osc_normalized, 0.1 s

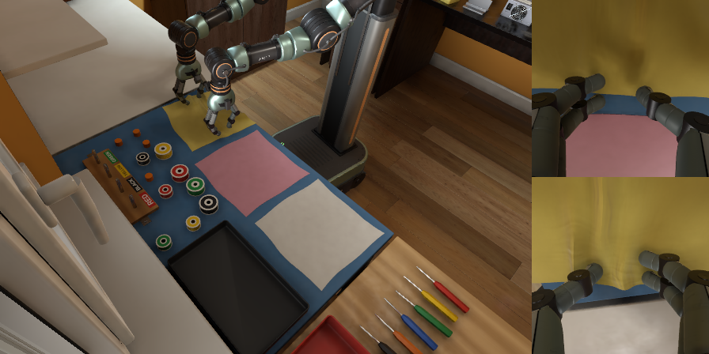R 618 -108 18, -1 2 -100, 100 0 -1, 37, tips 0 -26 146, 12 26 147, -12 30 147. L 618 100 35, 0 0 -100, -100 0 0, 30, tips 0 24 146, 12 -23 147, -12 -23 147. Base. Camera 1045 859 837, -40 -49 -77, -81 58 5

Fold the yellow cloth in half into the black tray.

[0.000, 0.000, 0.000, 0.000, 0.000, 0.000, 0.65, 0.000, 0.097, -0.019, 0.000, -0.084, -0.013, 0.000, -0.083, -0.016, 0.000, 0.000, 0.000, 0.000, 0.000, 0.000, 0.52, 0.000, 0.000, 0.000, 0.000, 0.000, 0.000, 0.000, 0.000, 0.000, 0.000, 0.000, 0.000]
